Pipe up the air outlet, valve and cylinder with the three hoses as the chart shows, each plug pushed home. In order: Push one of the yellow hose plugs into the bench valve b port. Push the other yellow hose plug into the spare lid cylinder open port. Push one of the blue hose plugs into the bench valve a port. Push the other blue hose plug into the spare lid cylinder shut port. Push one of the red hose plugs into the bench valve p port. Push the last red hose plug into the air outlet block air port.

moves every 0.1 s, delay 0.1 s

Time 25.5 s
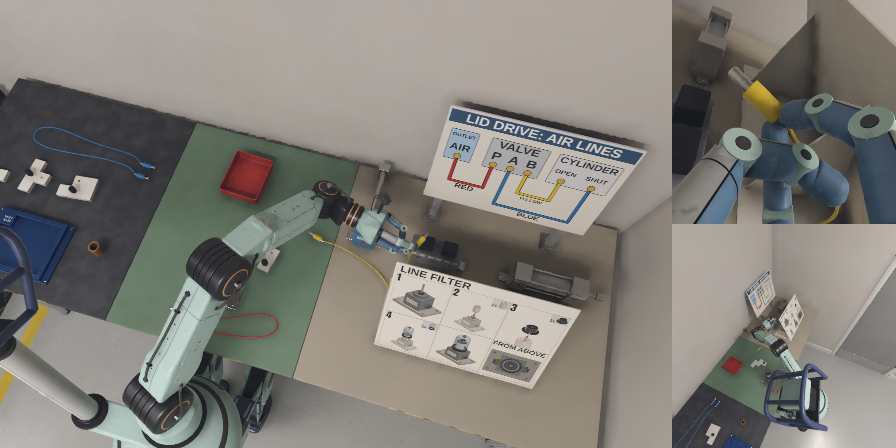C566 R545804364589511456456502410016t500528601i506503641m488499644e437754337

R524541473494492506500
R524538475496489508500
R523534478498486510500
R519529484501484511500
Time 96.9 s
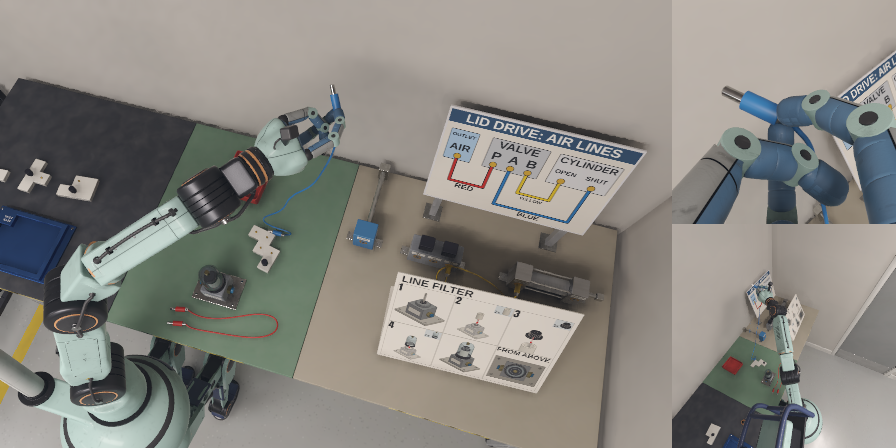C566 R495680382577504563538577449015t500528601i508499641m490503643e379725315

B500497500
B500493500
B499489500
R502501500 B499485500
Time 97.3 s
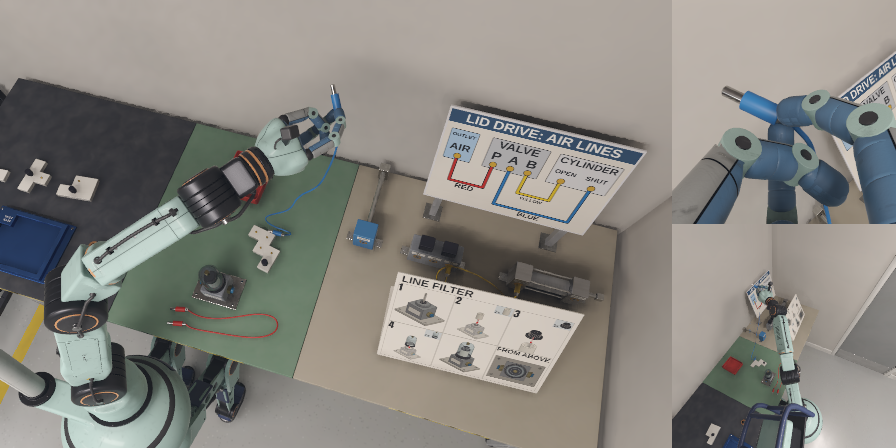C566 R496680382577504563539577449016t500529601i508499641m490503643e380725315

B499480500
B499477500
B498474500
B498470500
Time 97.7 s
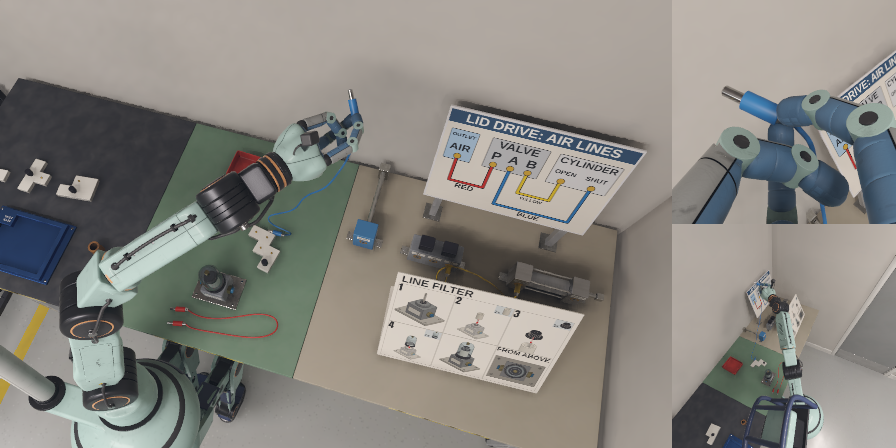C566 R505680379577504563538577449016t500529601i508499641m490503643e391725311

B498468500
B498466500
B498465500
B498464500
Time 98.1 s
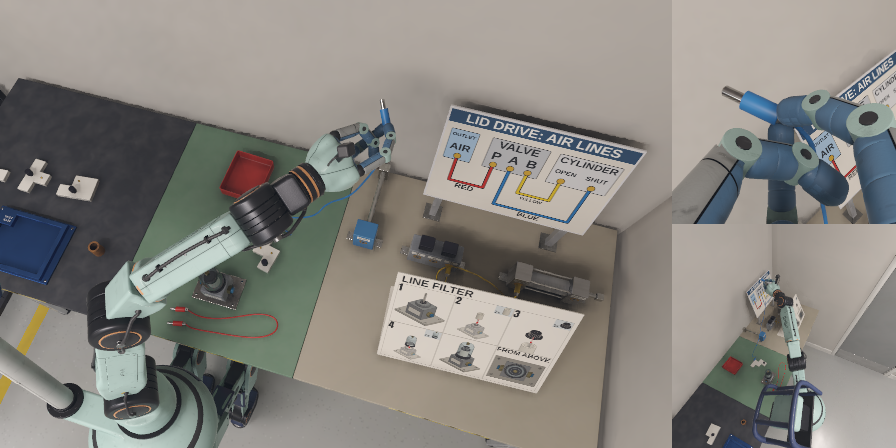C566 R519680373577504563538577449015t500528601i508499641m490503643e405725306

B498463500
B498462500
B498464499
B498465499
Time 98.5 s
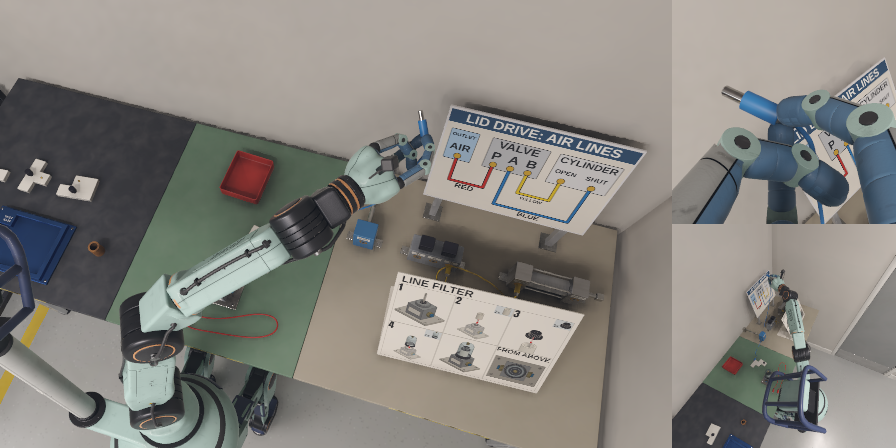C566 R533680368577504563538577449016t500529601i508499641m490503643e417725301

B498466500
B499469500
B499472500
B499474500
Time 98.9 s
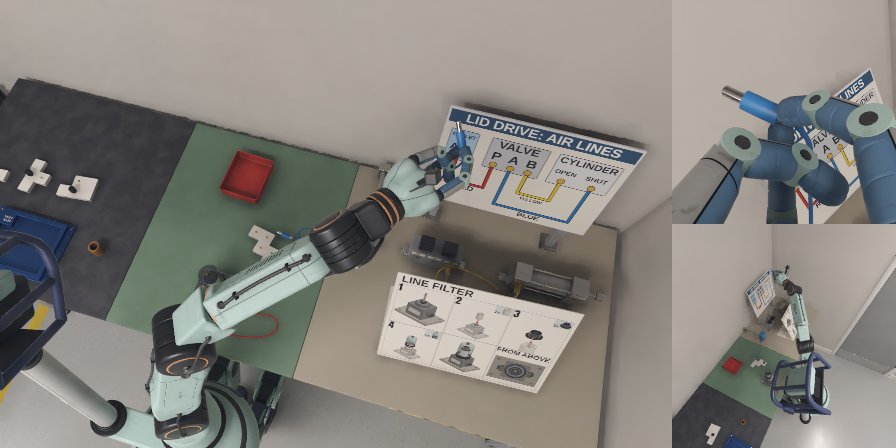C566 R549680362577504563538577449015t500528601i508499641m490503643e434725295

B498477500
B499481500
B499486500
B499490500
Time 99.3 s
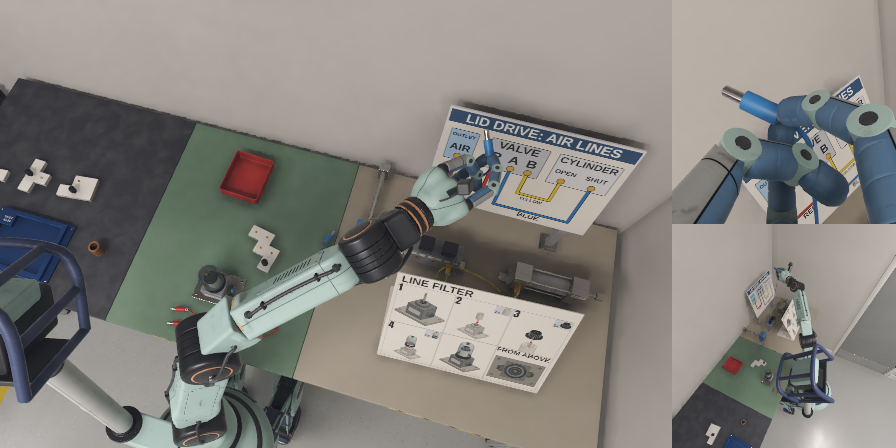C566 R558680359577504563538577449016t500529601i508499641m490503643e442725292

B500494500
hold
hold
hold
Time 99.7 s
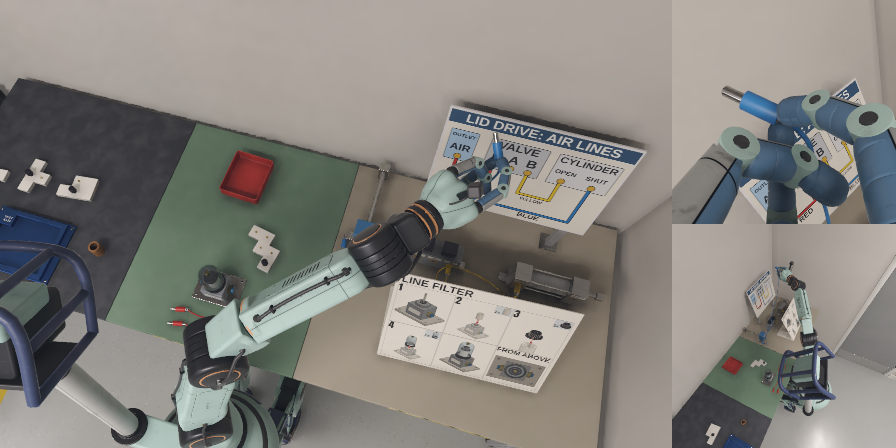C566 R560680359577504563538577449016t500529601i508499641m490503643e443725292

hold
hold
hold
hold
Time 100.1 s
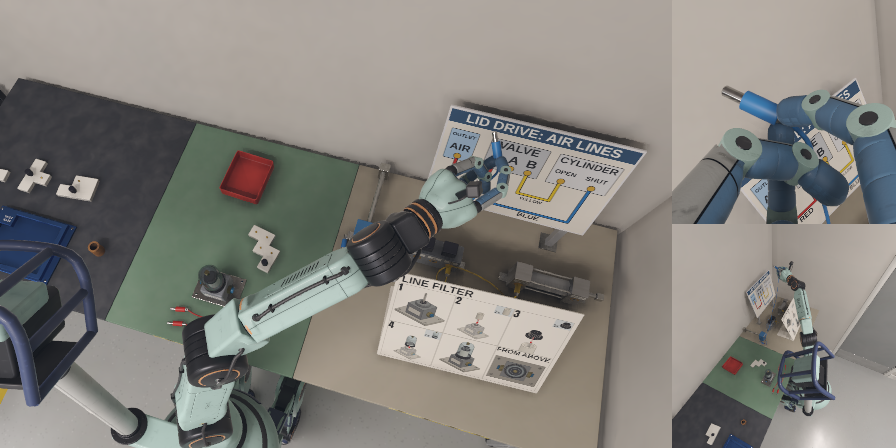C566 R559680359577504563538577449015t500528601i508499641m490503643e443725292

hold
hold
hold
hold
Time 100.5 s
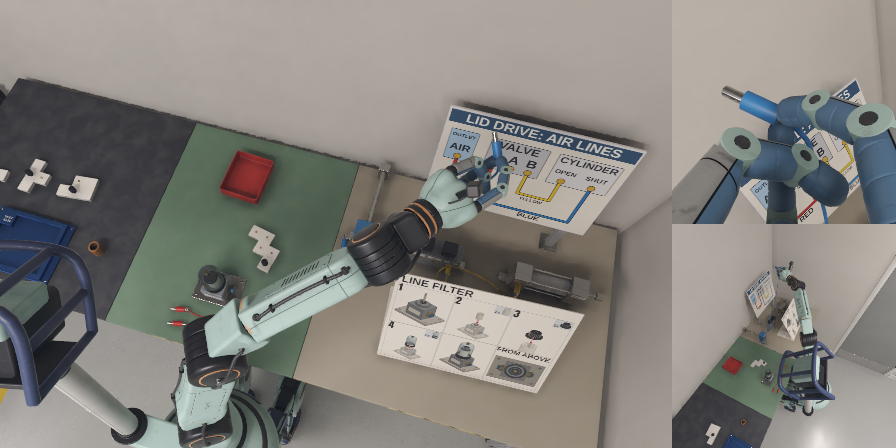C566 R559680359577504563538577449016t500529601i508499641m490503643e443725292

hold
hold
hold
hold
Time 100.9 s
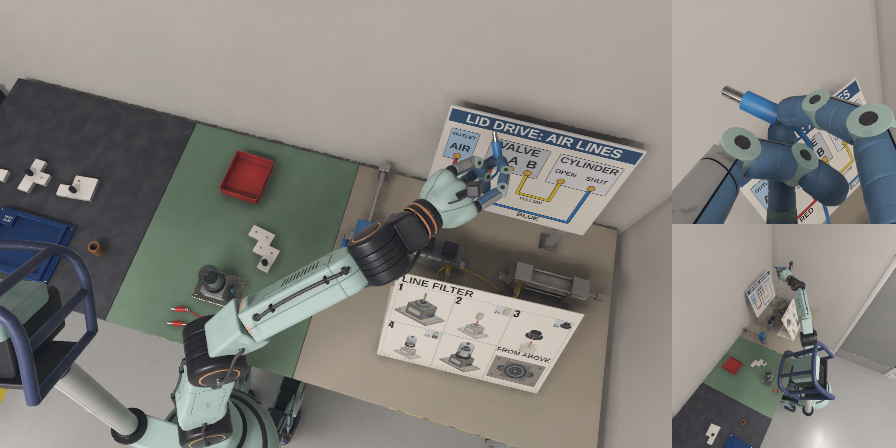C566 R559680359577504563538577449015t500528601i508499641m490503643e443725292

hold
hold
hold
hold
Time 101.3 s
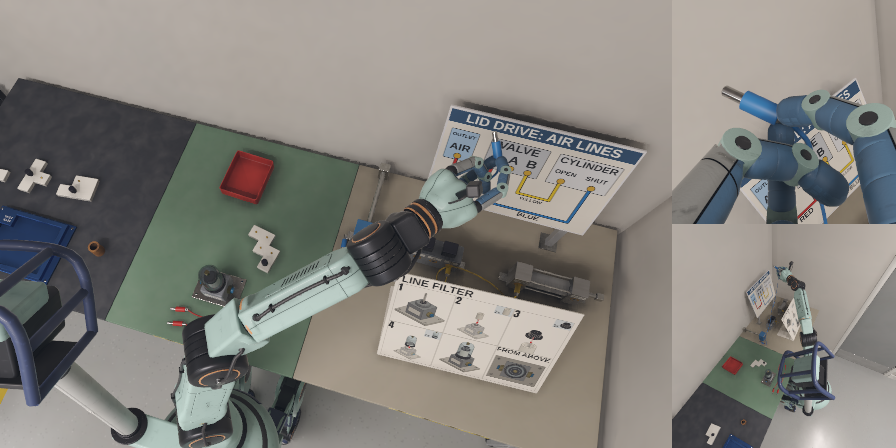C566 R559680359577504563538577449016t500529601i508499641m490503643e443725292

R501509502501502498500
R502519504502504495500
R500526506502508492500
R498531506501512491500
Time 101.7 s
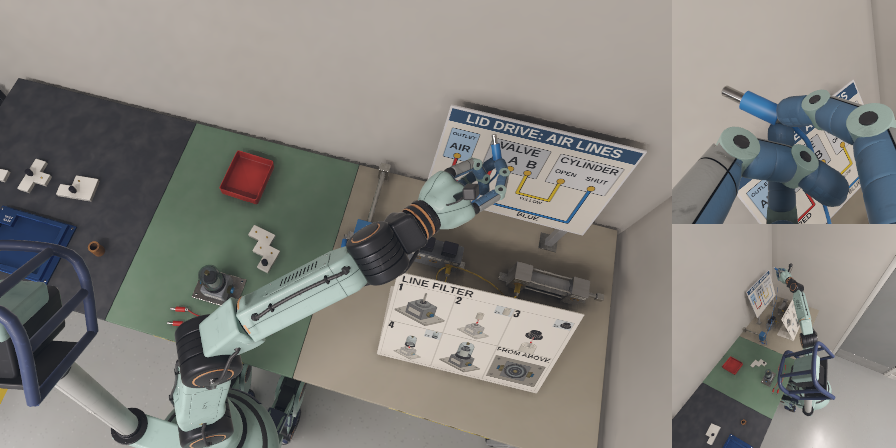C566 R560684360579500561540576449016t500529601i508499641m490503643e439724292

R493533506500513490500
R488535505499514490500
R485537503497514491500
R483540502495513494500
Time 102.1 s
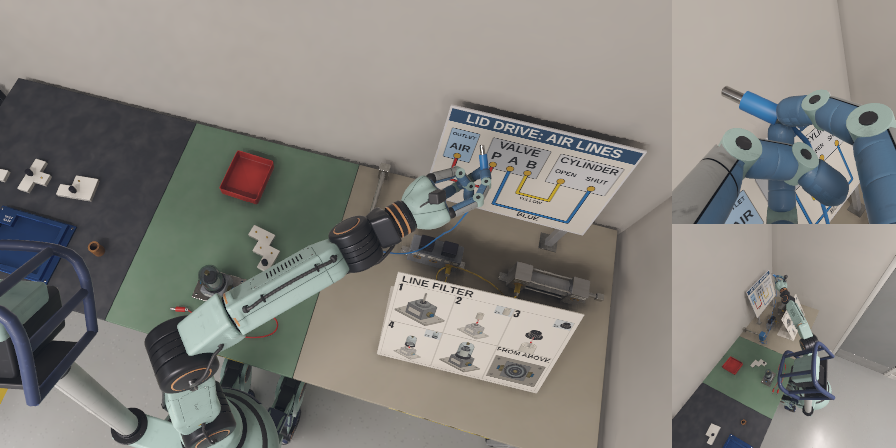C566 R556700362589486542540570440015t500528601i508499640m490503643e427721289

R483541504493513497500
R485542504491513500500
R490539504490511504500
R494535503489510508500
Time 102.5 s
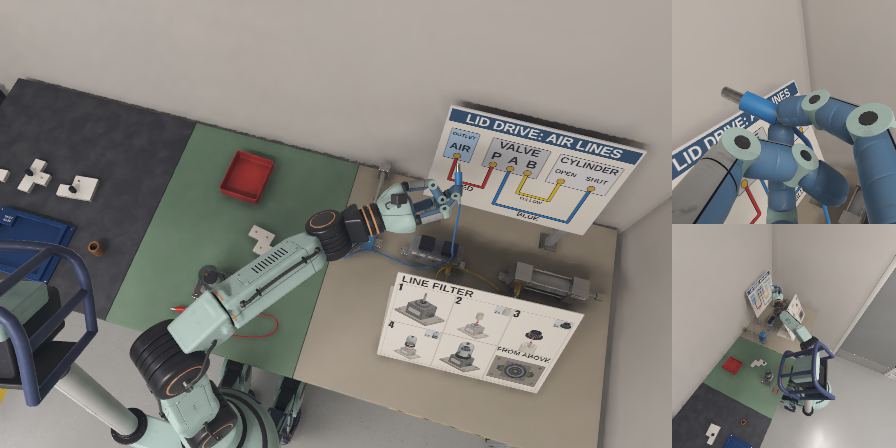C566 R550716363595485528531562428016t500529601i508499640m490503643e425721288

R495531504488509510500
R495528505488508511500
R493526504487507512500
R490527502486506512500
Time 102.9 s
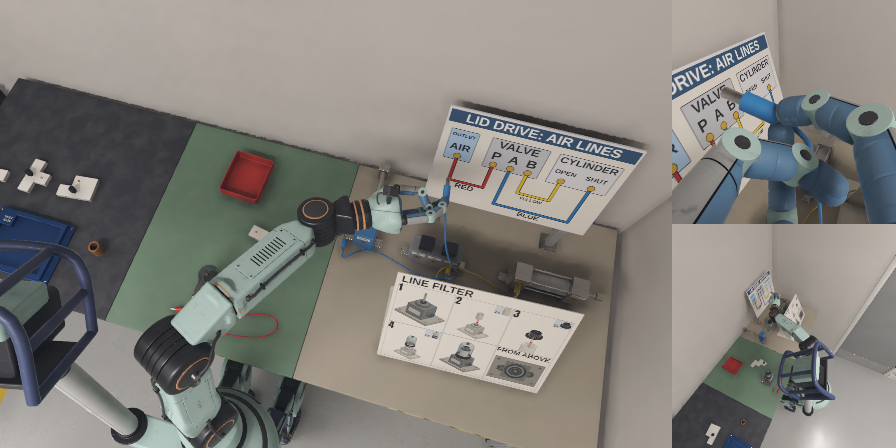C566 R548730364599502516512551415015t500528601i508499640m490503643e427722291

R487534501486506512500
R485542502487505512500
R485548504490504509500
R485551505494504506500
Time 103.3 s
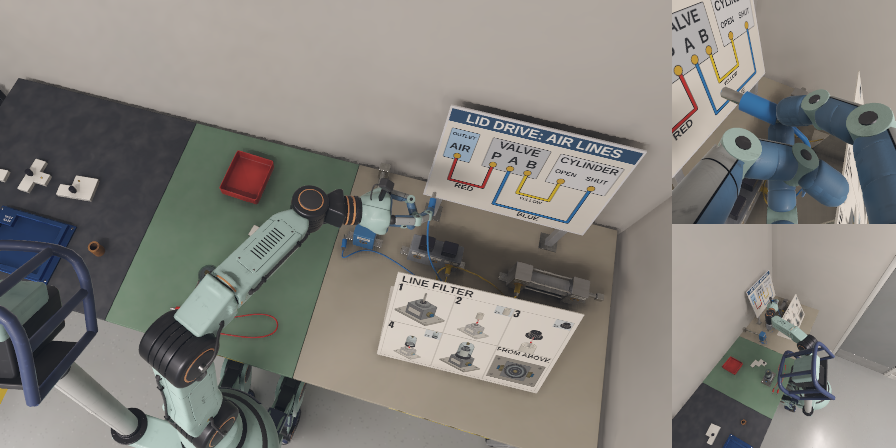C566 R542746365597522505497533406015t500529601i508499640m490503643e429722293

R487551505496504503500
R488553505496505501500
R491554503495505501500
R494555499494505501500
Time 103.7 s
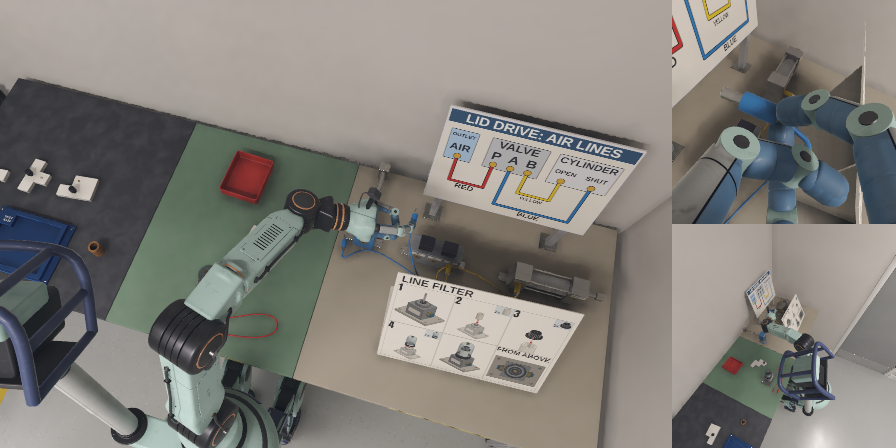C566 R536769367596527497490525404015t500529601i508499640m490503643e432725299

R497554495494506500500
R499555492493506500500
R502554488493504501500
R506552484495502502500
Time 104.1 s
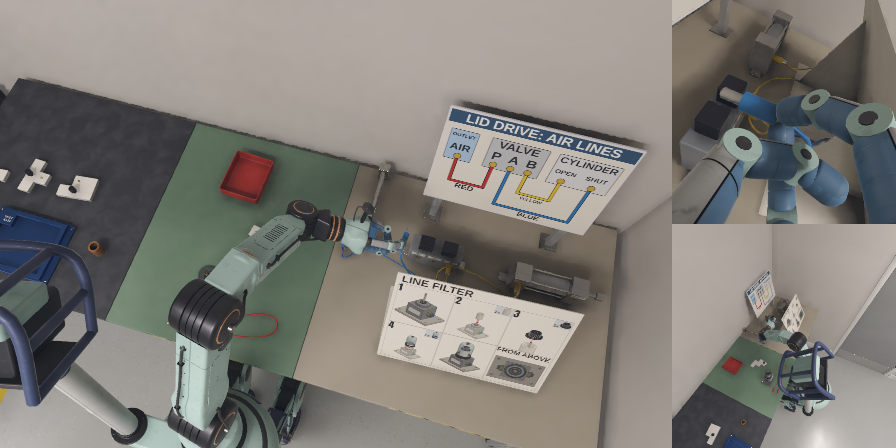C566 R534797364595527485481514403015t500528601i508499640m490503643e439732313

R512549483499500503500
R517547483502498504500
R521541485507496507500
R523533488512494510500
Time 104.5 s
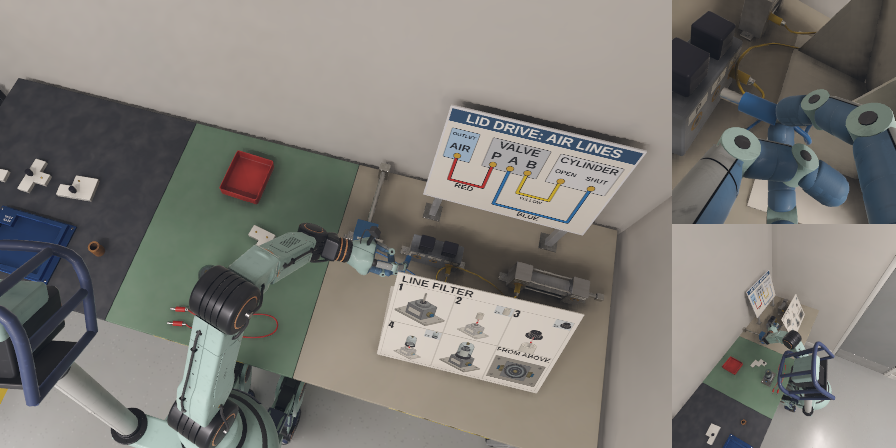C566 R541819357594531486481513403015t500529601i508499640m490503643e446737317

R520525492513493510500
R516518495511494508500
R511513497508496506500
R507509498505497504500
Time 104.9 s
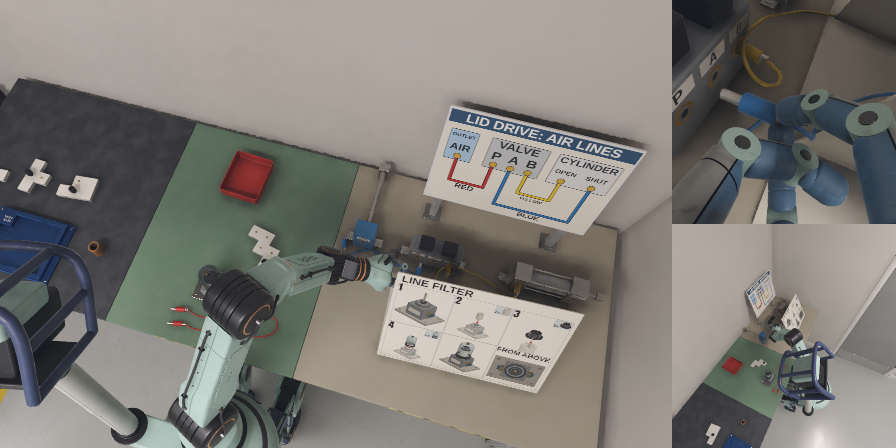C566 R548828354590543499487527405015t500528602i508499640m490503643e450737315

R503504499
R501501500
hold
hold
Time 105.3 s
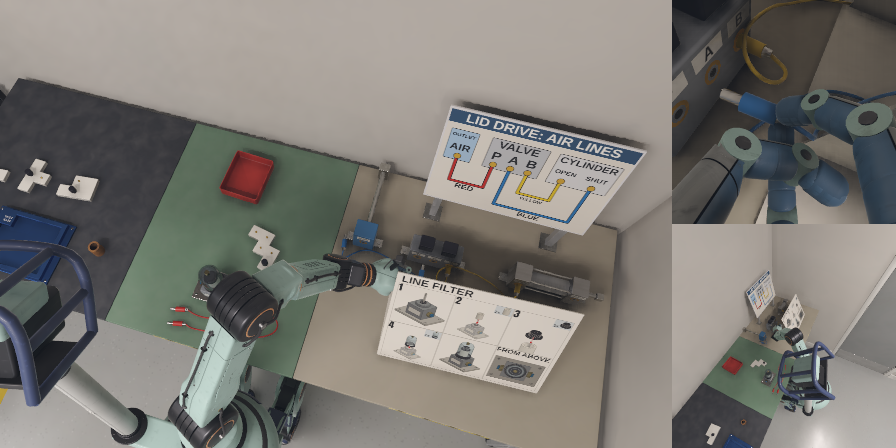C566 R550831354589546504488530405015t500529601i508499640m490503643e452737314

hold
hold
hold
hold
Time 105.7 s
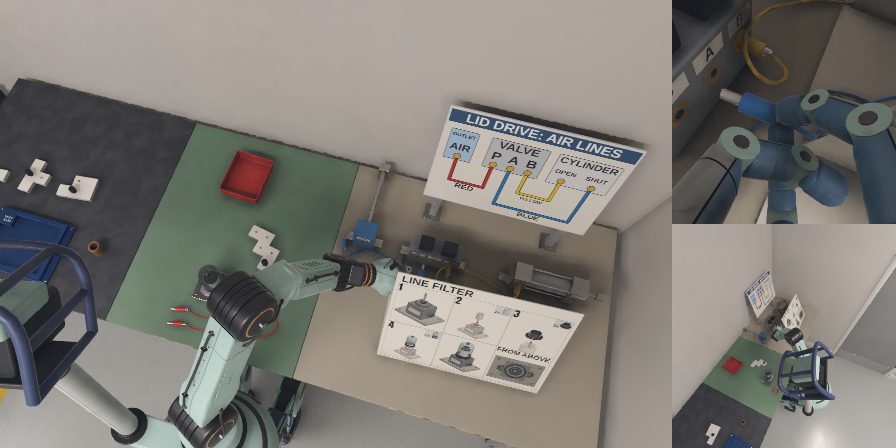C566 R550831354589546504488530405015t500529601i508499640m490503643e451737314

hold
R506504503501502500500
R511509507502503499500
R514512508502502499500
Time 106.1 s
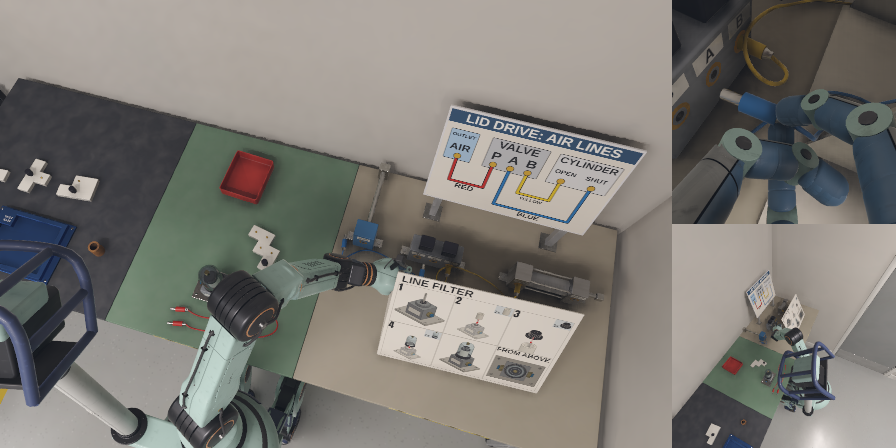C566 R551832354589546503487531406015t500528601i508499640m490503643e452738315

R514512507501501500500
R511509504
R506506502
R503503501
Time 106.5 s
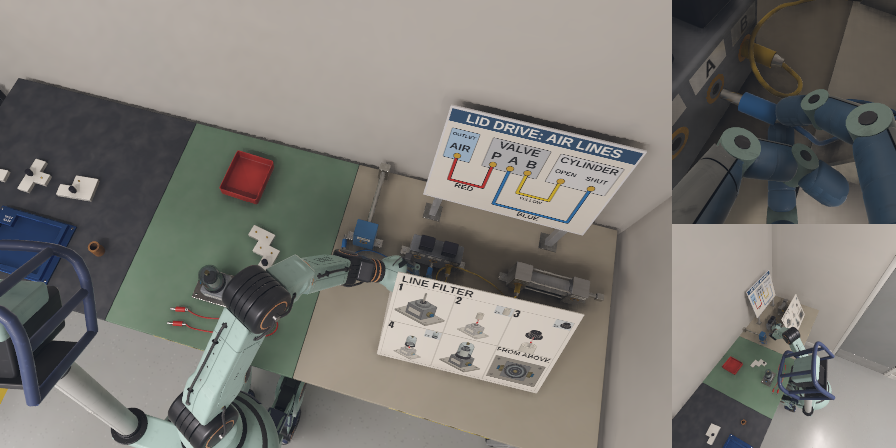C566 R557836357589545501485532407015t500529601i508499640m490503643e457743319

hold
R500500500
hold
hold
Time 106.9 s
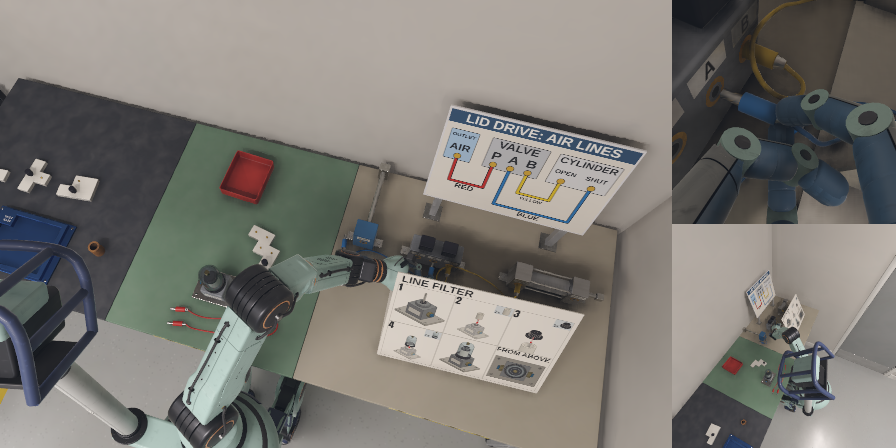C566 R558837357589545502485532407015t500528601i508499640m490503643e458743319

R500501501502499499500
R500502502503499499500
R501502504
R502501505
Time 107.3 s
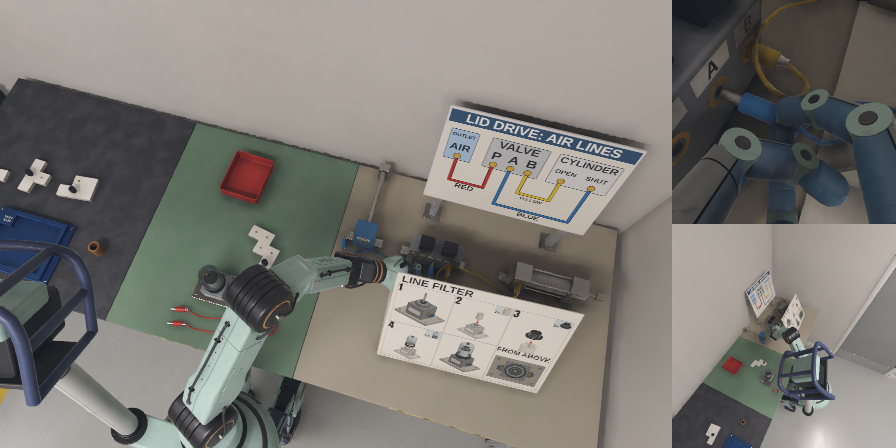C566 R558838358589544504486535407015t500529601i508499640m490503643e459744320

R502500505
R501500504
R500500503
hold
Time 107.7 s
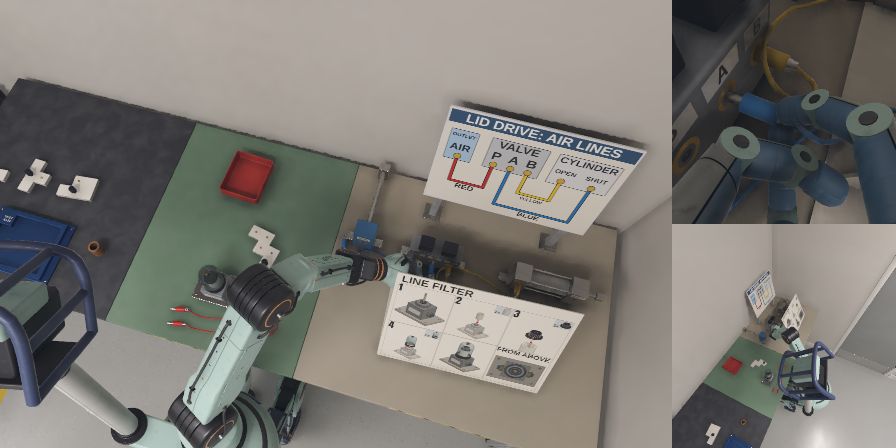C566 R558838360590544503486535407016t500529601i508499641m490504643e459745320

hold
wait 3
R501500504
R501499506
R501499509500499500500
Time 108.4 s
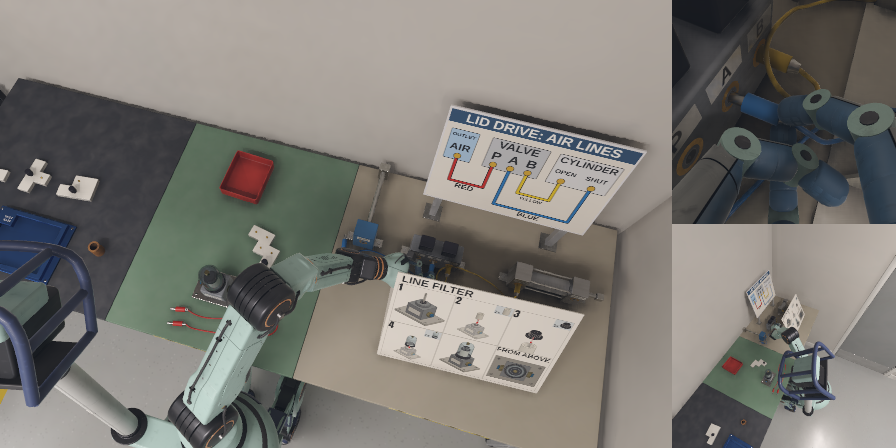C566 R558838360589544503486535407016t500529601i508500641m491505643e459745321

R501499512
R502500512
R502499513t500500501
R502499514i481493488m515489489
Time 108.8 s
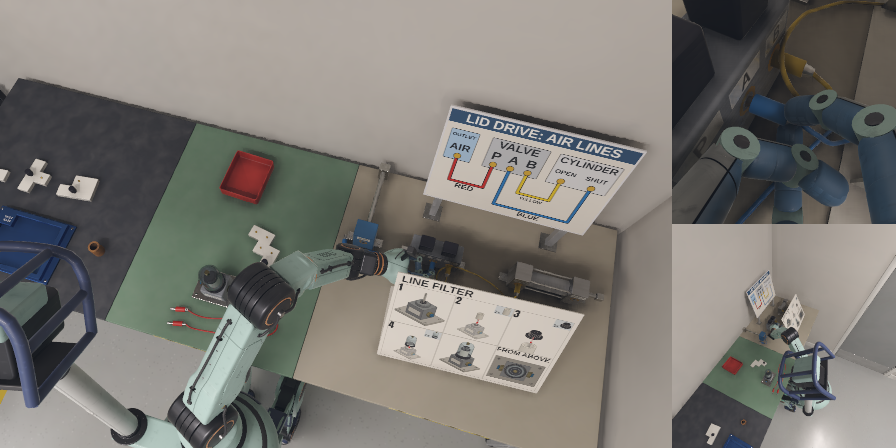C566 R558837363589545503486535407019t500528602i510505643m493511644e459746322

R502499515t500500499i482493488m515489489
R503500515
R503499514t500499498
R503499514t500496500i481490488m515486489
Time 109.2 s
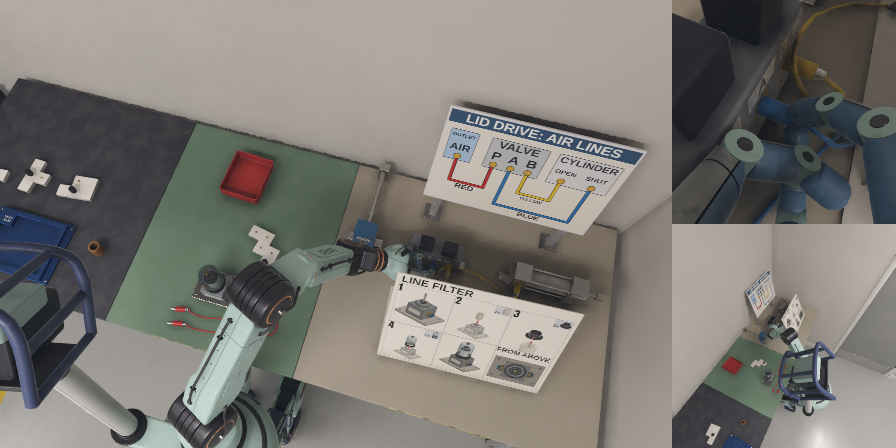C566 R559837365589545503486535407023t500530599i510509643m493514644e459747323

hold
R502500507
R502501501t500496508
R501502495t500495509m515487489
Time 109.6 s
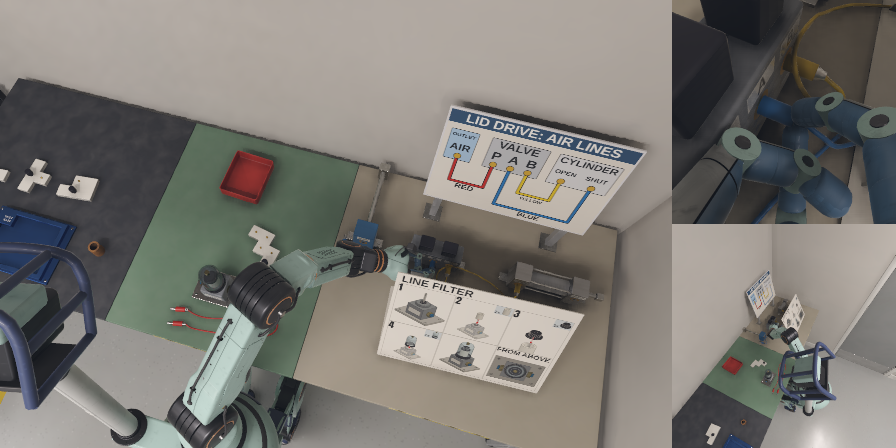C566 R559837365590544505487536407021t500528597i510508643m492513644e459746323

R501502492t500495508m516491490
R501502494t500500502i482495489m517495491
R500501497t500503496i483499490m518499491
hold
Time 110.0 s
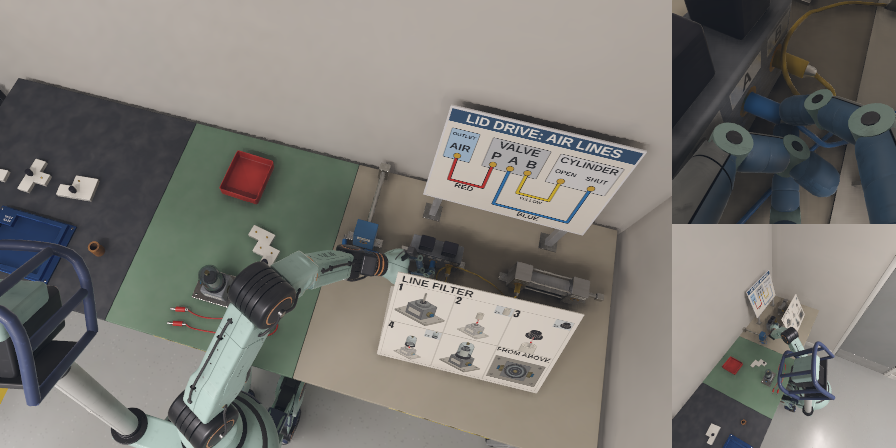C566 R559838363590544505487535407013t500524604i509501641m492507643e459745322

hold
Rt500502499i509505500m492505499
Rt500501500i508505499
Rt500501501i508505499m491505499
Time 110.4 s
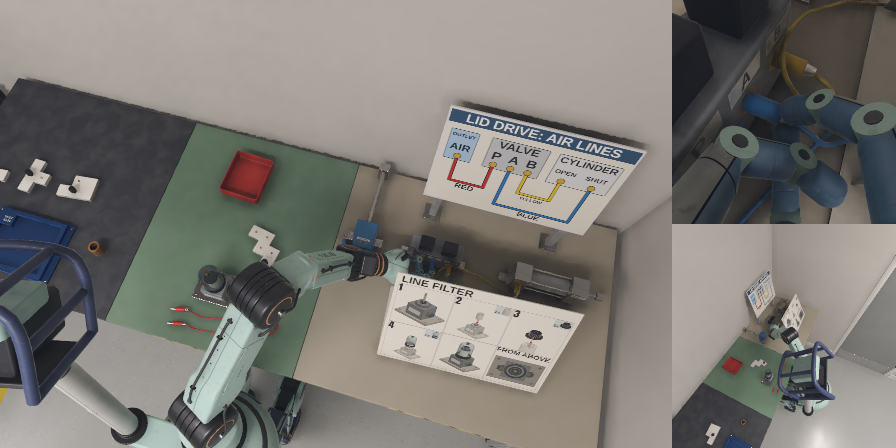C566 R559838363589544504487535407019t500528600i511502640m490508642e459745321

Rt500501502i509506502m492503501
Ri503504505m498500503
Rt500500501i497501503m502498503
Ri495500503m503497503
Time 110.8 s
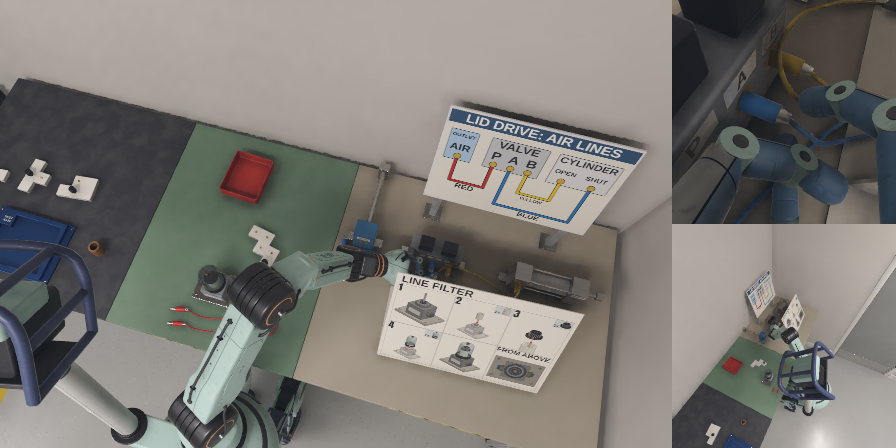C566 R559838362589544504487535407031t500529602i519509644m482511645e459745321

Ri497500502
hold
Rm501499500
Ri499500501
hold
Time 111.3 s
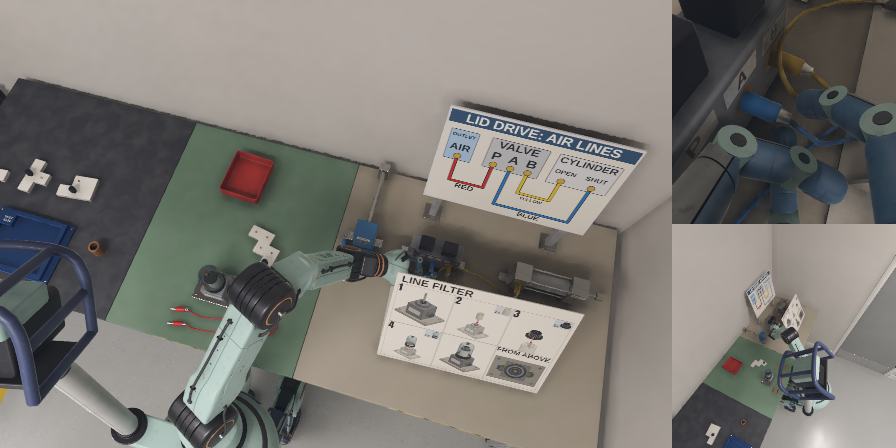C566 R559838362589544504487535407027t500528603i515509647m485509646e459745321

R499499500
R493496500
R485492501
R476487501501500502500
R469486500501499506500
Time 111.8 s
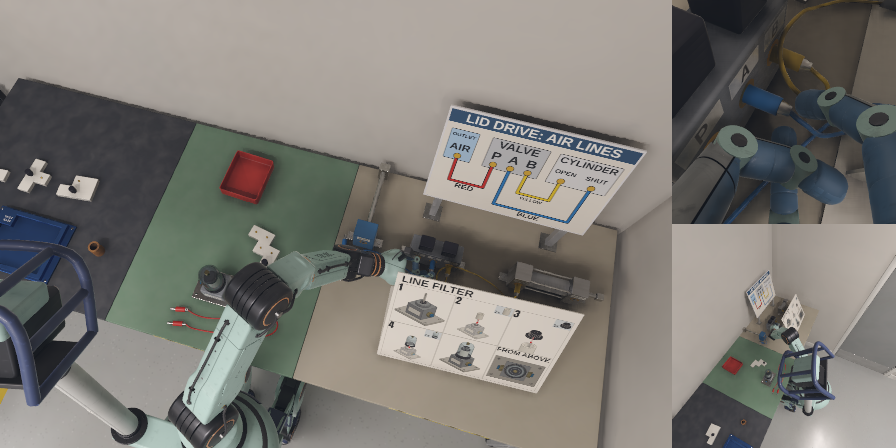C566 R554835363589545504487535407026t500528602i515509647m485509646e455742319

R466489498502496511500
R466494497504493516500
R470499499506491518500
R475502503508490517500
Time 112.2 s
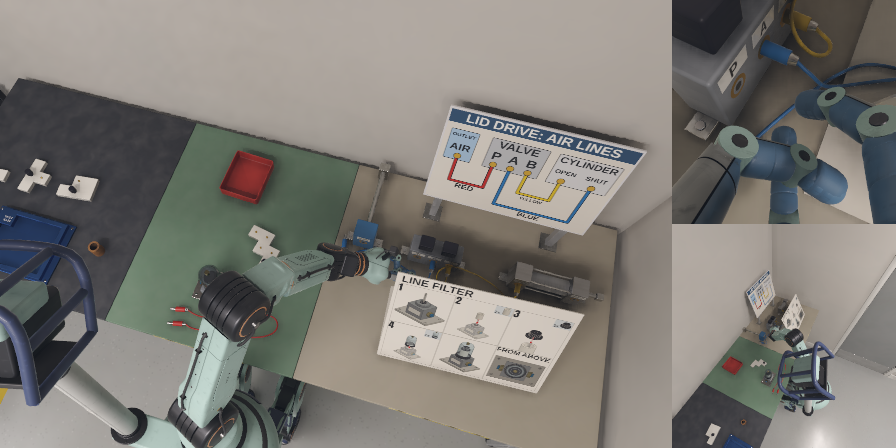C566 R539832362579559513487538408026t500528602i515509647m485509646e445732310

R478503506509489517500
R479503506509488516500
R479502505509488515500
R479501505509488515500
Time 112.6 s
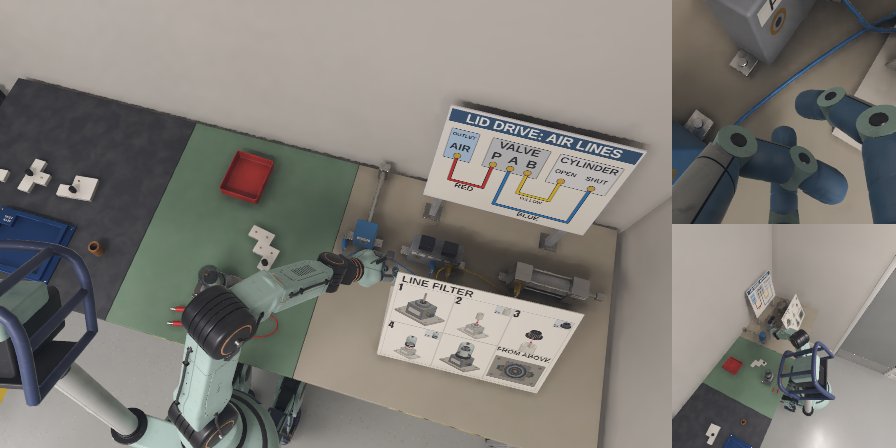C566 R529833365560573534493547412026t500528602i515509647m485509646e442728303

R479501504509488515500
R478500502510489514500
R476499500510490514500
R473498499510490514500
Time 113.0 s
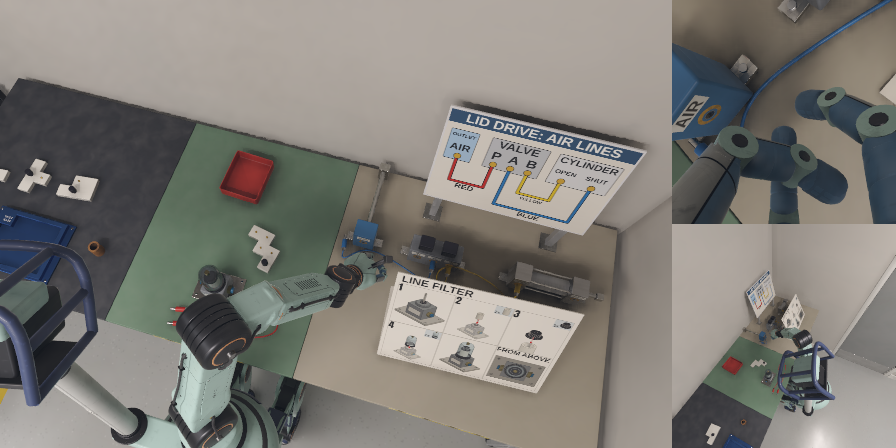C566 R518833367537577553496558419026t500528602i515509647m485509646e441727299

R470497498511491513500
R469496497512492512500
R471498497511494510500
R475500498510497508500
